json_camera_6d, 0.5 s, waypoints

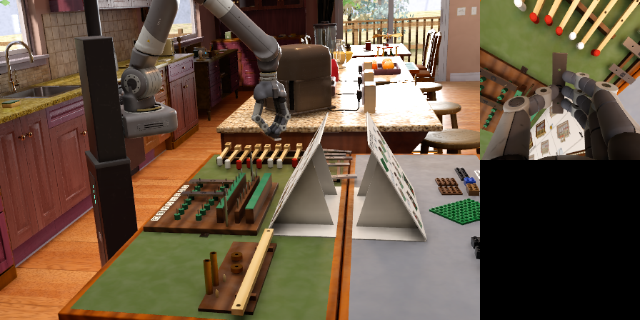R 111 -113 1967, 6 96 28, 95 -14 29, 4, tips 0 -14 174, 30 13 177, 0 13 177, -30 13 177. Base. Camera 627, -6 -96 -27
{"arm": {"position": [0.111, -0.113, 1.967], "rotation": [-0.317, -0.244, 0.917, 0.947, -0.142, 0.289], "gripper": 0.004, "thumb": [0.000, -0.014, 0.174], "index": [0.030, 0.013, 0.177], "middle": [0.000, 0.013, 0.177], "ring": [-0.030, 0.013, 0.177]}, "base": [0.000, 0.000, 0.000]}

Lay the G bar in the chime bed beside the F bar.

{"arm": {"position": [0.017, -0.095, 1.931], "rotation": [0.274, -0.278, 0.921, 0.960, 0.027, -0.278], "gripper": 0.000, "thumb": [0.000, -0.006, 0.170], "index": [0.030, 0.007, 0.175], "middle": [0.000, 0.009, 0.176], "ring": [-0.030, 0.009, 0.176]}, "base": [0.000, 0.000, 0.000]}
